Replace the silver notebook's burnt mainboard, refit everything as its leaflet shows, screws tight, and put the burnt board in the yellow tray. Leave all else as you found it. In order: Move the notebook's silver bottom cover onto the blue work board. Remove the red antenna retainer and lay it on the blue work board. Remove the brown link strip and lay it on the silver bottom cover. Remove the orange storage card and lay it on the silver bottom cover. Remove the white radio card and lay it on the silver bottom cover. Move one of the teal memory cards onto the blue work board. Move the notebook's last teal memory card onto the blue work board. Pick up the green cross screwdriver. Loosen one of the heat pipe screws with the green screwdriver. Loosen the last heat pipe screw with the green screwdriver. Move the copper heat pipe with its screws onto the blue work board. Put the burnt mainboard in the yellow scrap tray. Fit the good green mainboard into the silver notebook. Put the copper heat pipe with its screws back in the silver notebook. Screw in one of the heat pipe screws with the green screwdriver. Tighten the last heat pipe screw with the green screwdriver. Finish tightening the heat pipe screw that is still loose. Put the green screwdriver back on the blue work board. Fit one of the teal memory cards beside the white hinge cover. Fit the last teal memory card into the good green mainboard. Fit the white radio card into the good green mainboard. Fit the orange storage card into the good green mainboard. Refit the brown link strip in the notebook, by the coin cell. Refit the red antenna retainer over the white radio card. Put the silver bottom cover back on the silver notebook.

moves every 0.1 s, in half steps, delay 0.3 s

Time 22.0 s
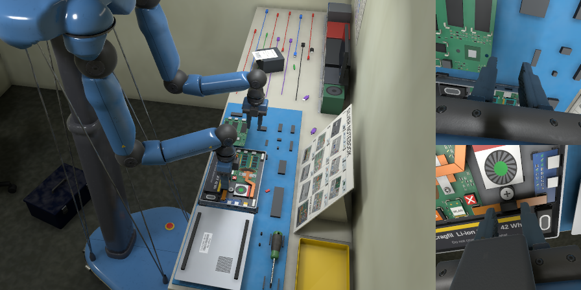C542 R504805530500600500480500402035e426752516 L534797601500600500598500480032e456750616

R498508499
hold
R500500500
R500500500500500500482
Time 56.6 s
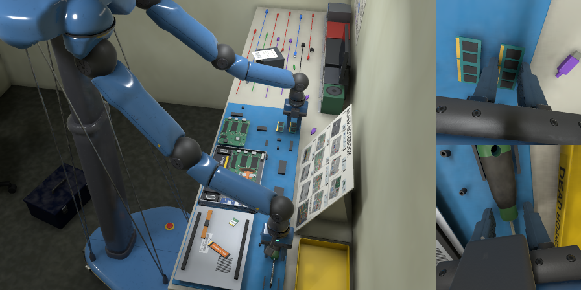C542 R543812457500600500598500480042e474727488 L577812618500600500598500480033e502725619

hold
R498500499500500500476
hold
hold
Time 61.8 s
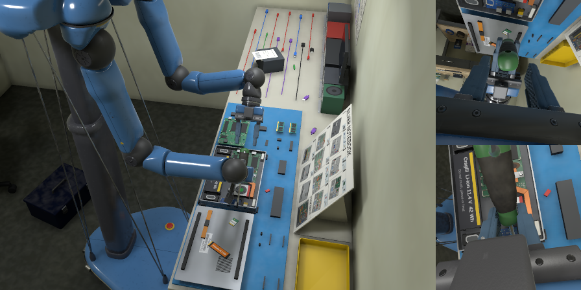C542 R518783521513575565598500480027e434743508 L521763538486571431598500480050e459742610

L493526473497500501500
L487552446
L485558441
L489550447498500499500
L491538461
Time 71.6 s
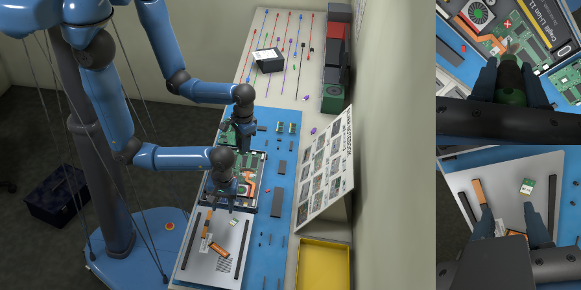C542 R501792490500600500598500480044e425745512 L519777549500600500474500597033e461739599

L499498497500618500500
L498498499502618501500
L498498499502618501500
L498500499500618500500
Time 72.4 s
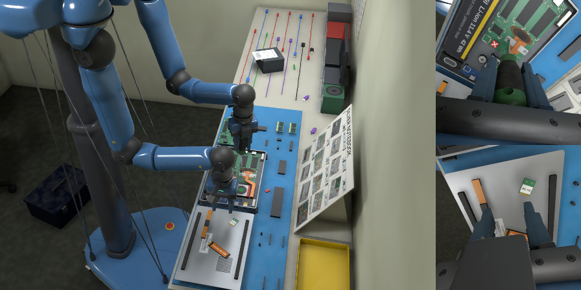C542 R501792490500600500598500480044e425745512 L519777548500600500600500504033e461739599

L499500502500618500500
L499500502500610500500
L499504502500568500500
L499508502500516500500
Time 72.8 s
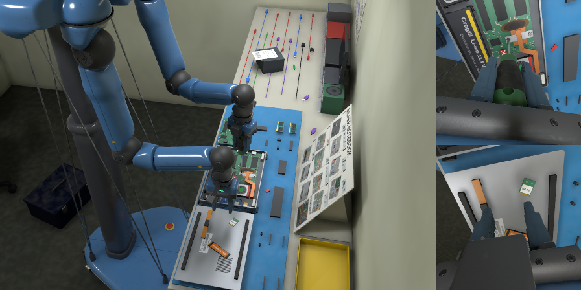C542 R501792490500600500598500480044e425745512 L519777548500600500573500432033e461739599

L500506500498454499500
L500506500501406498500
L503504499501384498500
L503504499500380500500
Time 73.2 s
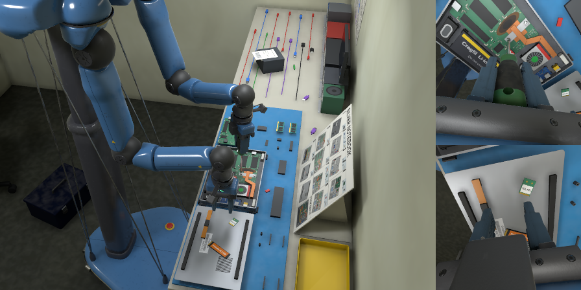C542 R501792490500600500598500480044e425745512 L518778548500600500553500415033e461740599

L503504499500380500500
L502504501500380500500
L502504501500380500500
L502504501500380500500
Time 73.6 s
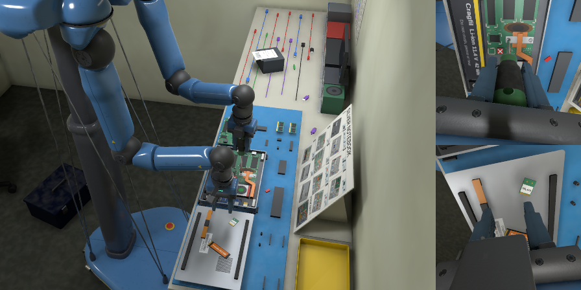C542 R501792490500600500598500480044e425745512 L519778548500600500599500486033e461739599

L502504501500380500500
L502504501500380500500
L501504503500380500500
L501504503500380500500
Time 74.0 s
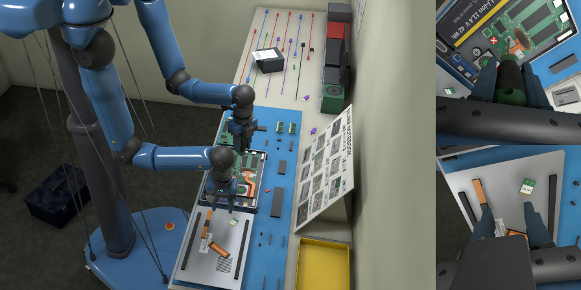C542 R501792490500600500598500480044e425745512 L519778548500600500579500561033e461739599

L501504503500380500500
L499504502500382500500
L499504502500380500500
L499504502500380500500
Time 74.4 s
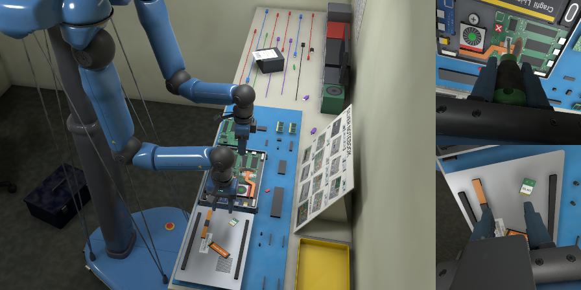C542 R501792490500600500598500480044e425745512 L519777548500600500491500600033e461739599

L499504502500380500500
L499504502500380500500
L499504502500380500500
L497504501500380500500
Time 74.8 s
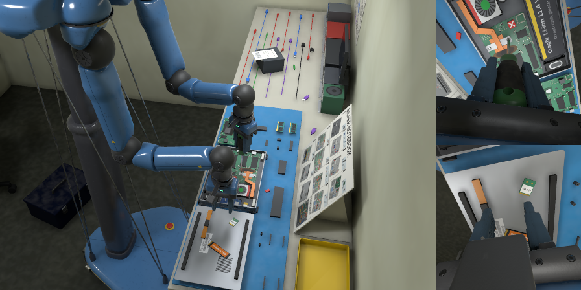C542 R501792490500600500598500480044e425745512 L519777549500600500417500555033e461739599

L498504499498380499500
L498504499500388500500
L500504500500430500500
L500504500500474500500
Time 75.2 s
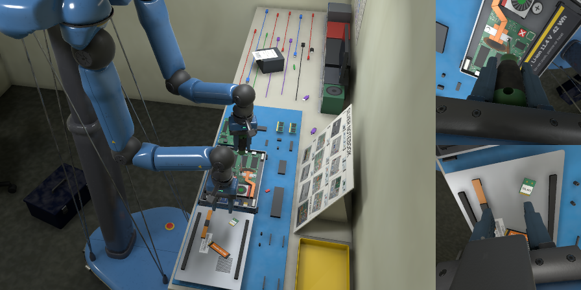C542 R501792490500600500598500480044e425745512 L519777549500600500402500480033e461740599

hold
hold
L500498500
L499492502498508499500
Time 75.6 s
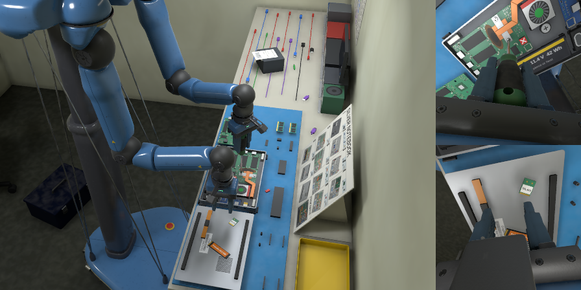C542 R501792490500600500598500480044e425745512 L519777549500600500419500441033e461740599

L499492502498550499500
L500496500500594500500
L502498501502612501500
L503498499500616500500
L503500499500618500500
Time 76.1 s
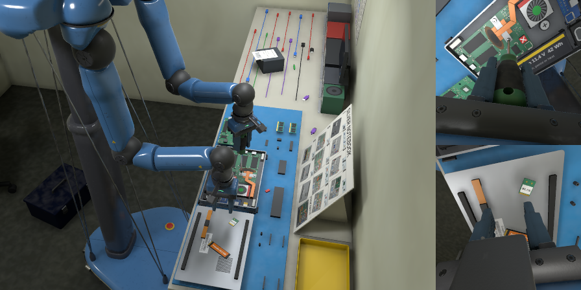C542 R502792490500600500598500480044e425745512 L519777549500600499410500456033e460740600

L503500499500620500500
L501498498500618500500
L501498498500618500500
L501498498500618500500
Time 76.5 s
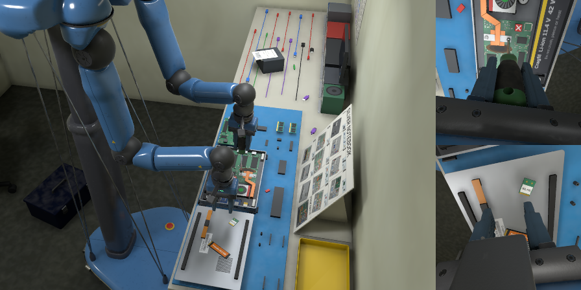C542 R501792490500600500598500480044e425745512 L519777549500600500408500540033e461739599

L499498497500618500500
L499500497500618500500
L499500497500616500500
L499500497500616500500
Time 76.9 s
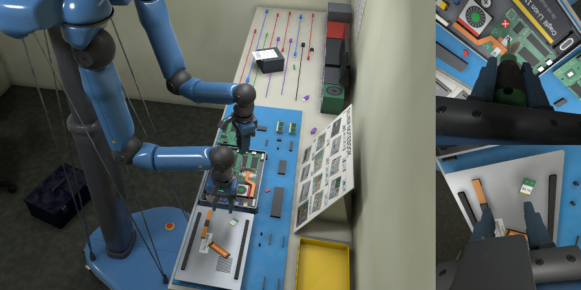C542 R501792490500600500598500480044e425745512 L520776549500600500475500597033e461739599

L499498497500618500500
L496498498500618500500
L496498498500618500500
L496500500500618500500
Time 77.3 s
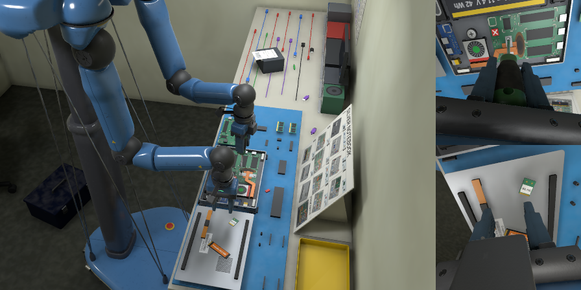C542 R501792490500600500598500480044e425745512 L519777548500600500559500581033e461739599

L497500501500618500500
L497500501500618500500
L497498501500618500500
L497498503500618500500
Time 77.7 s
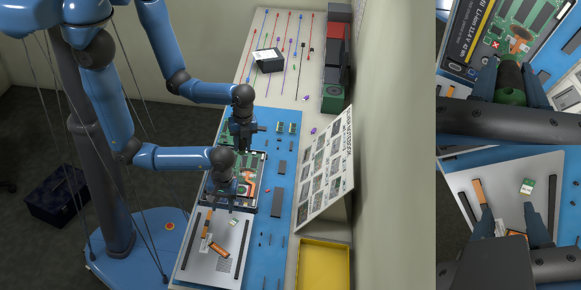C542 R501792490500600500598500480044e425745512 L519776548500600500600500503033e461739599

L498500504500610500500
L499504502500568500500
L500508500500516500500
L500506500500454500500
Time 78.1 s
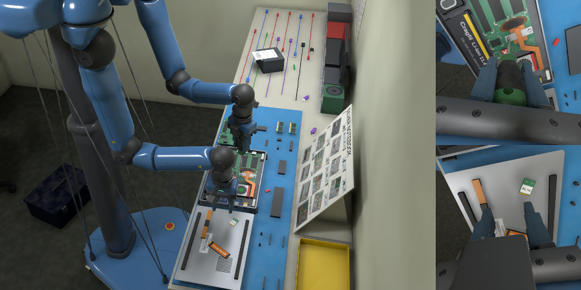C542 R501792490500600500598500480044e425745512 L518776548500600500565500424033e461739599

L501504498500406500500
L501504498500386500500
L501502498500380500500
L503502499500380500500
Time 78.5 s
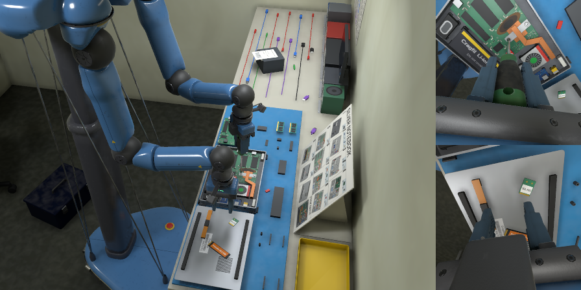C542 R501792490500600500598500480044e425745512 L518777548500600500561500421033e461739599

L503502499500380500500
L503502499500380500500
L502502501500382500500
L504502502500382500500
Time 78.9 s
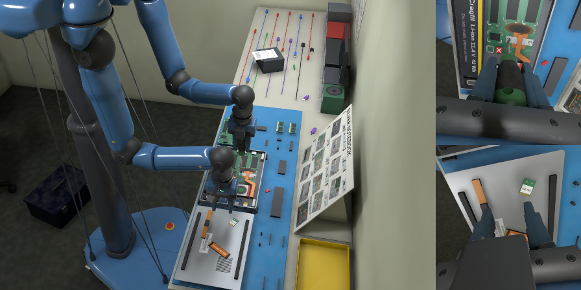C542 R501792490500600500598500480044e425745512 L519777548500600500599500487033e461739599

L504502502500382500500
L501502503500380500500
L501502503500380500500
L501502503500380500500
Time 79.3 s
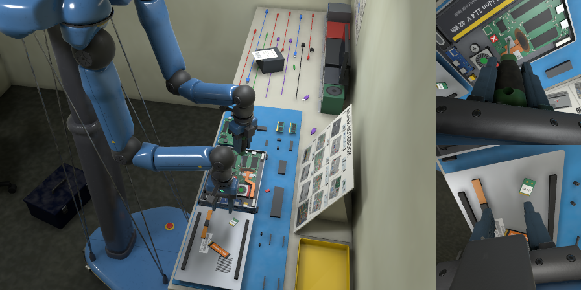C542 R501792490500600500598500480044e425745512 L519777548500600500572500569033e461739599

L501502503500382500500
L498502504500382500500
L498502504500380500500
L499502502500380500500
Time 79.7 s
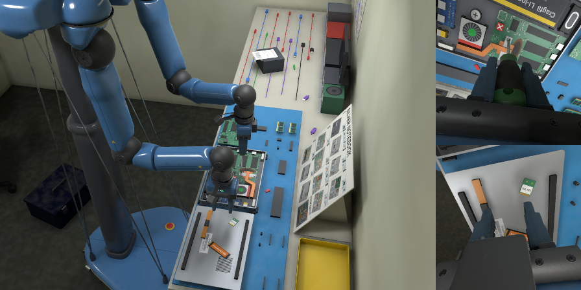C542 R501792490500600500598500480044e425745512 L520777548500600500490500600033e461739599

L497502501500380500500
L497502501500380500500
L497502501500382500500
L497502501500382500500
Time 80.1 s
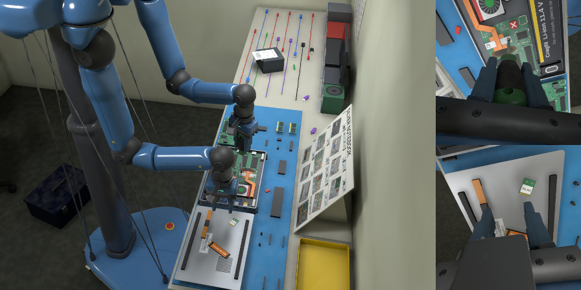C542 R501792490500600500598500480044e425745512 L519777549500600500416500555033e461739599

L496502498500390500500
L498502499500430500500
L498502499500474500500
L500502500
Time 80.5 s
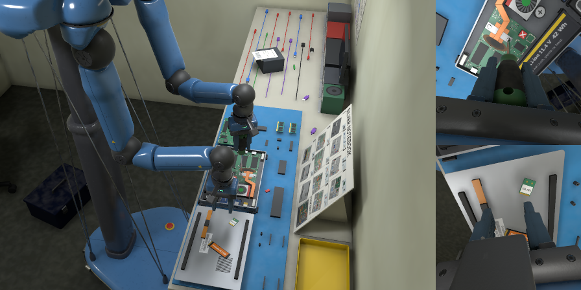C542 R501792490500600500598500480044e425745512 L519777549500600500405500469033e461740600

hold
hold
L500496500
L500492500500508500500
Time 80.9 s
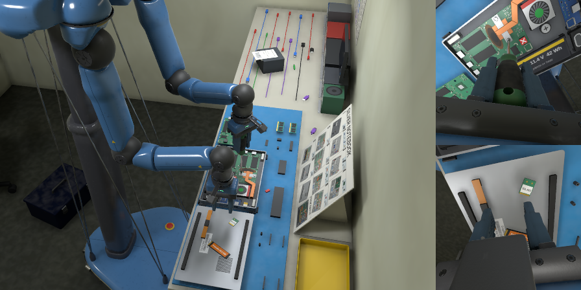C542 R501792490500600500598500480044e425745512 L519777549500600500419500441033e460740600

L500492500500550500500
L502496501500594500500
L502498501500614500500
L502500501500618500500
L503500499500618500500
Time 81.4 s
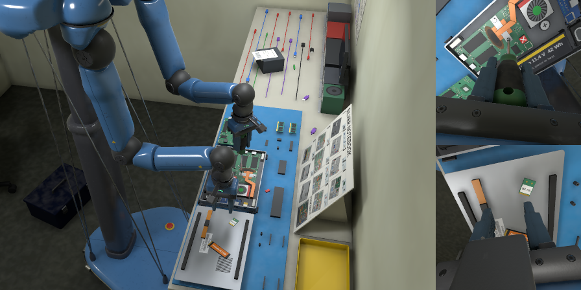C542 R501792490500600500598500480044e425745512 L519776549500600500411500455033e461740599

L503498499500618500500
L501498498500618500500
L501498498500618500500
L501500498500618500500
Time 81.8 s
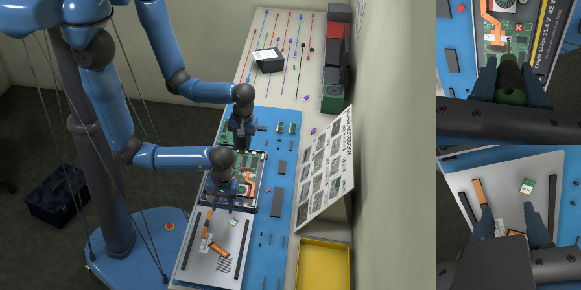C542 R501792490500600500598500480044e425745512 L519776549500600500414500550033e461739599

L499500497500618500500
L499498497500618500500
L499498497500618500500
L499500497500618500500
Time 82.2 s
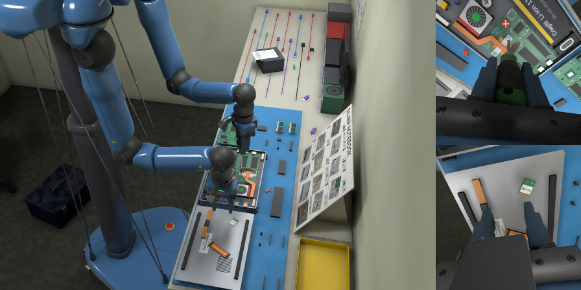C542 R501792490500600500598500480044e425745512 L520776549500600500485500599033e461739599

L497500497500618500500
L496498498500618500500
L498498499500618500500
L497500501500618500500
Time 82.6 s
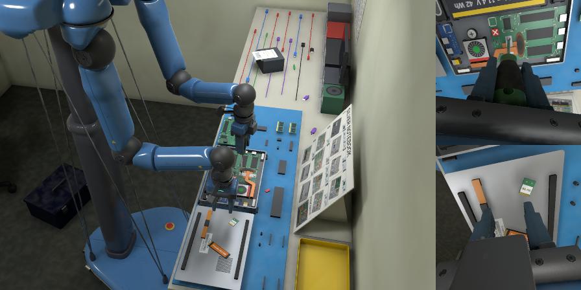C542 R501792490500600500598500480044e425745512 L519776548500600500559500581033e461739599

L497500501501618498500
L497498501501618498500
L497498501500618500500
L497498503500618500500
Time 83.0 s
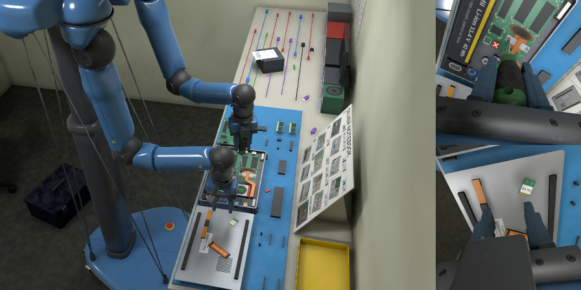C542 R501792490500600500598500480044e425745512 L519776548500600500600500504033e461739599

L497500503500610500500
L499504502500568500500
L500508500500516500500
L500506500500454500500
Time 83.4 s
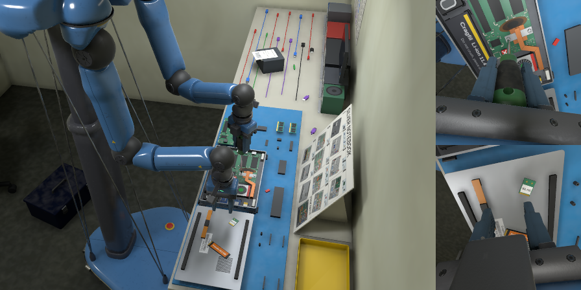C542 R501792490500600500598500480044e425745512 L518776548500600500565500424033e461739599

L501504498500406500500
L501504498500384500500
L501502498500382500500
L503502499500382500500
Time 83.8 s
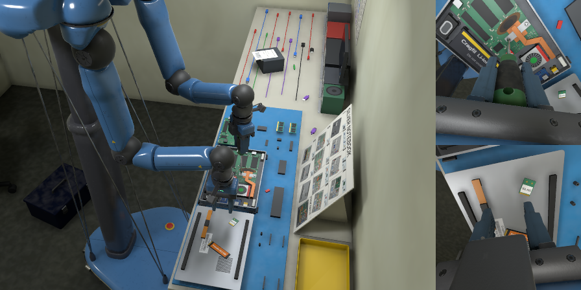C542 R501792490500600500598500480044e425745512 L518777548500600500561500421033e461740599

L503502499500380500500
L503502499500380500500
L504502502500382500500
L504502502498382499500
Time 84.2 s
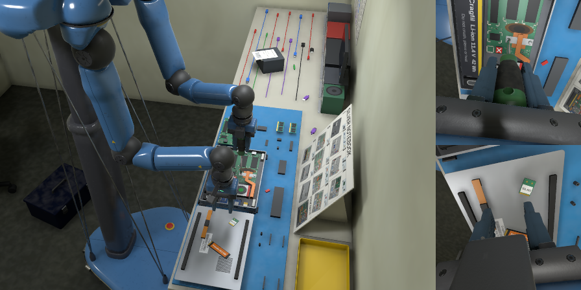C542 R501792490500600500598500480044e425745512 L519777548500600500600500498033e461739599

L502502501498382499500
L502502501500382500500
L501502503500382500500
L501502503500380500500
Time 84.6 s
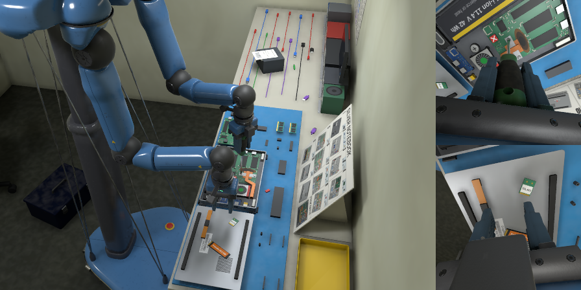C542 R501792490500600500598500480044e425745512 L519777548500600500564500577033e461739599

L501502503500380500500
L501502503500382500500
L498502504500382500500
L498502504500380500500
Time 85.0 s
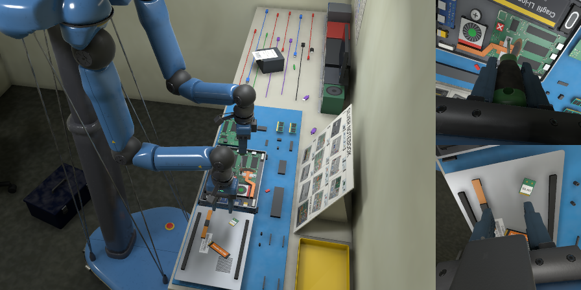C542 R501792490500600500598500480044e425745512 L520777548500600500479500598033e461739599

L497502501500380500500
L497502501500382500500
L497502501500382500500
L497502501500380500500
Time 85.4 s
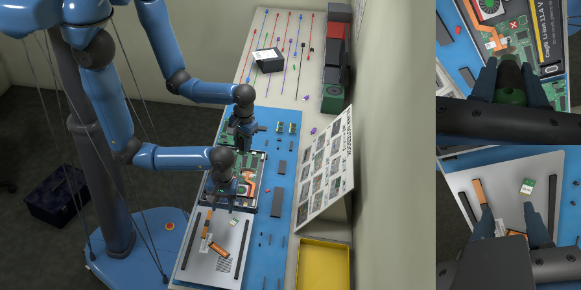C542 R501792490500600500598500480044e425745512 L519777549500600500416500555033e461739599

L496502498500390500500
L498502499500432500500
L500502500500476500500
hold
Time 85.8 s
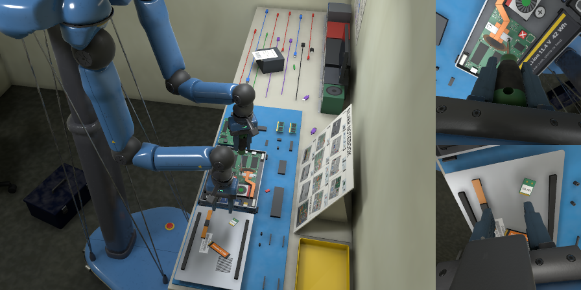C542 R501792490500600500598500480044e425745512 L519777549500600500405500468033e461740600

hold
L500498500
L500492500500508500500
L500492500500550500500
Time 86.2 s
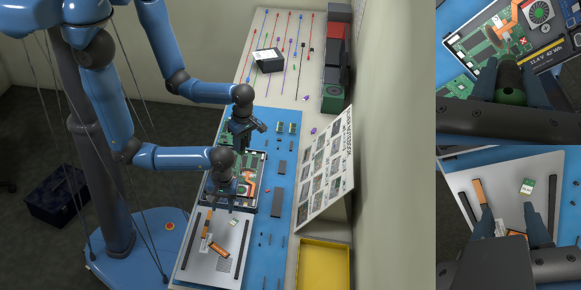C542 R501792490500600500598500480044e425745512 L519777549500600500419500441033e460740600

L502496501500594500500
L502498501500614500500
L502498501500618500500
L503498499500618500500
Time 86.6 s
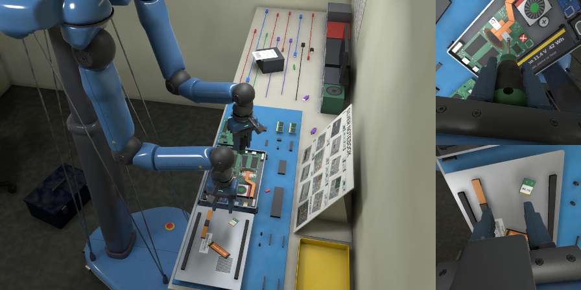C542 R501792490500600500598500480044e425745512 L519776549500600500407500464033e461740599

L503500499500618500500
L501500498500618500500
L501498498500618500500
L502498496500618500500
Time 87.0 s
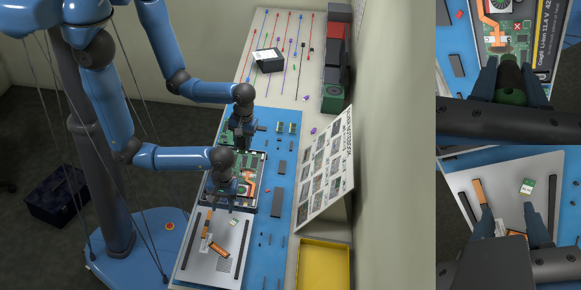C542 R501792490500600500598500480044e425745512 L519776549500600500414500550033e461739599

L499498497500618500500
L499500497500618500500
L499500497500618500500
L499498497500618500500
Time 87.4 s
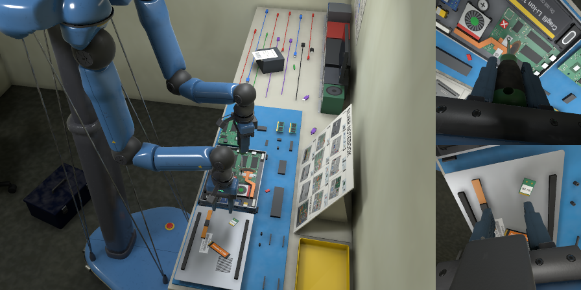C542 R501792490500600500598500480044e425745512 L520776548500600500497500600033e461739599

L496498498500618500500
L496498498500618500500
L496500498500618500500
L497500501500618500500
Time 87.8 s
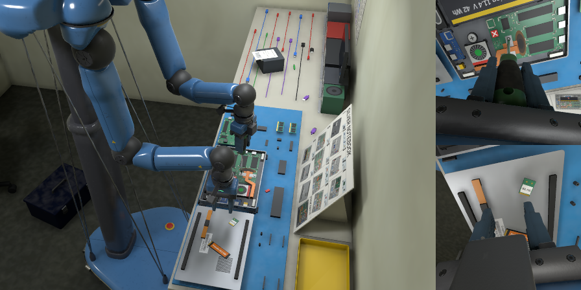C542 R501792490500600500598500480044e425745512 L519776548500600500576500565033e461739599

L497500501500618500500
L497498501500618500500
L497498501500618500500
L497498503500616500500
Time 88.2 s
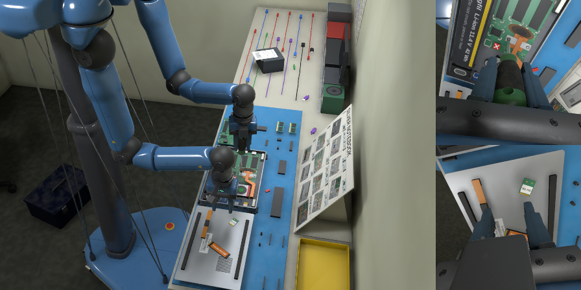C542 R501792490500600500598500480044e425745512 L519776548500600500600500492033e461739599

L497500503500610500500
L499504502498568499500
L500508500498516499500
L500506500500454500500
